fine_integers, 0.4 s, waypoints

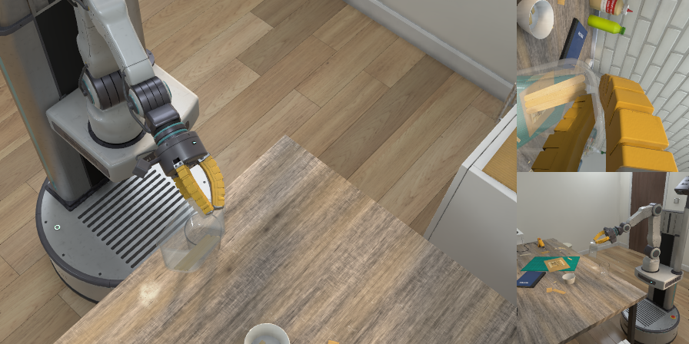R 532 -135 278, 91 -26 -33, 41 39 82, 5. Camera 963 -541 1352, -34 41 -85, 74 67 4
53207,-13459,27791,12043,15272,5222,532

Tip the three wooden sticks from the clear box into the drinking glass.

50207,-11328,27333,9973,14046,5405,0
